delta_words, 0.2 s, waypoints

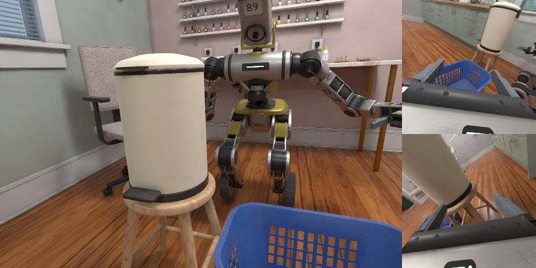R -219 262 961, -7 14 -99, -94 31 11, 110. L 598 202 691, -91 14 -39, -39 1 92, 110. Camera 790, -1 27 96, 100 4 0

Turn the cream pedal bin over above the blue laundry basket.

R close 40 L close 40
